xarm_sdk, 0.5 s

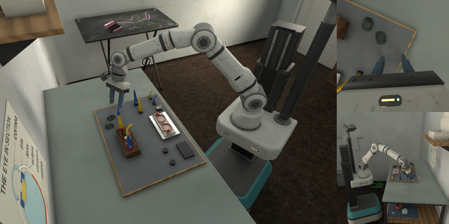R 514 -497 43, 34 3 -94, 8 -100 0, 46. Base. Camera 987 247 741, -57 -48 -67, -65 76 0
arm.set_servo_cartesian([514.4, -497.4, 43.4, -179.9, -19.7, 4.8])
arm.set_gripper_position(354)
base.move(0.0, 0.0, 0.0)

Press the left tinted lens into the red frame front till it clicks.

arm.set_servo_cartesian([537.4, -483.5, 52.4, -180.4, -24.0, 5.5])
